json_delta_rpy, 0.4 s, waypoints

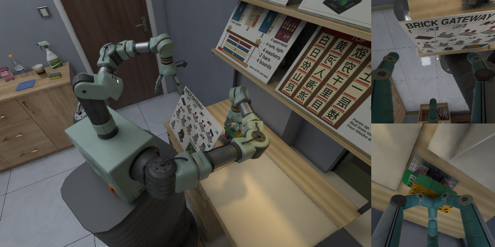R 585 -168 135, 1 0 -100, 41 91 1, 0, tips 0 -7 130, 6 2 130, -6 2 130. L 480 183 337, 0 0 -100, 0 -100 0, 142, tips 0 82 147, 71 -41 147, -71 -41 147. Base. Camera -127 -508 944, 51 51 -70, 65 -76 -8

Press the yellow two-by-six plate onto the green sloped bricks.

{"right": {"position": {"x": -4.5, "y": -11.4, "z": 12.5}, "rotation": {"roll": -0.4, "pitch": 0.9, "yaw": 0.1}, "grip": 0.27, "thumb": {"thumb_x": 0.0, "thumb_y": -24.1, "thumb_z": 8.8}, "index": {"index_x": 22.4, "index_y": 13.9, "index_z": 8.8}, "middle": {"middle_x": -22.5, "middle_y": 14.4, "middle_z": 8.8}}, "left": {"position": {"x": 4.5, "y": -0.4, "z": -1.8}, "rotation": {"roll": 0.0, "pitch": 0.2, "yaw": 0.0}}, "base": {"forward": 0.1, "left": 0.0, "turn_left": 0.0}}
